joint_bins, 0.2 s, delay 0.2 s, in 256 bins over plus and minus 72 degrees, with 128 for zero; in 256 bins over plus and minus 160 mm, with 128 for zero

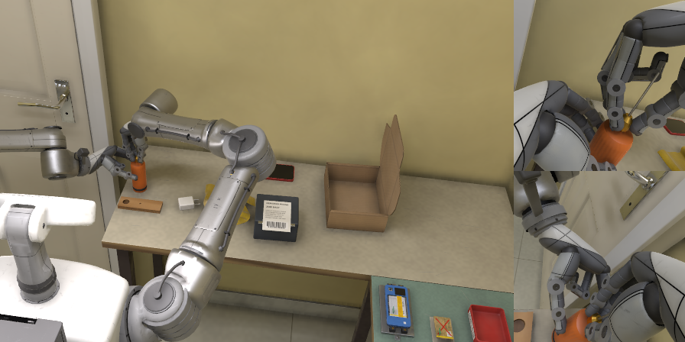R joints 105 43 -93 93 102 -45 13, 697 8 123, -3 -7 -100, 55 83 -8, 5, tips 17 38 134, 26 59 135, 6 59 135, -11 47 60. L joints 86 56 -92 93 -127 7 -64, 697 16 70, 3 -87 -50, -100 -2 -1, 33, tips 15 -26 134, 26 -76 135, 6 -75 135, -11 -47 60. Torso joints 552. Base. Camera -602 -423 1241, 76 5 -65, 12 -99 6

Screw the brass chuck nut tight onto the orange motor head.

133 123 123 132 113 114 173 0 127 128 127 128 128 128 128 128 128 128 128 128 128 128 128 128 128 128 128 45 128 128 128 128 128 128 128 128 128 128 128 128 128 128 128 128
